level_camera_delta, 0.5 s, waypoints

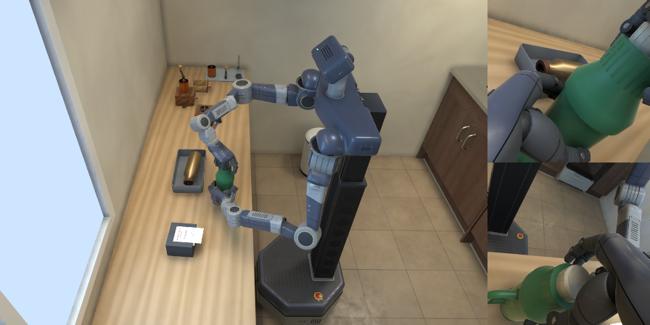R -44 1127 1197, 0 100 0, 87 0 -50, 70, tips 15 5 124, 23 89 125, 6 89 126, -10 40 66, -22 40 59. L -46 1238 1191, 28 34 90, 96 0 -29, 71, tips 15 -6 124, 23 -92 125, 6 -92 125, -10 -43 56, -22 -41 51. Base. Camera 1346, 2 67 74, 100 -3 0

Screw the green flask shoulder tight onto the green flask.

R500499499500489500499t500500500i500500500m500500500l500500500 L500500500500500500485t503457491i499523499m500521497r500501500l501501501 B500500500
